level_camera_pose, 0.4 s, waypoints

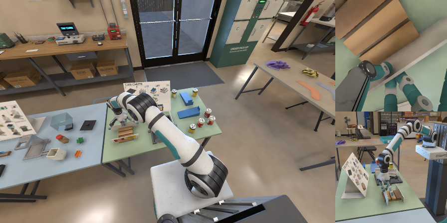R -366 802 528, 0 100 0, -25 0 97, 4, tips 0 -11 147, 113 -37 129, 7 7 151, -6 7 150, -111 -36 131. Base. Camera 879, 0 77 63, 100 0 0
R408701382500600500475500597004t500500500i500500500m500500500r500500500l500500500 B500500500

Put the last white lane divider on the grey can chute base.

R408701382500600500475500597007t500522485i491503508m487483482r513482483l509503507
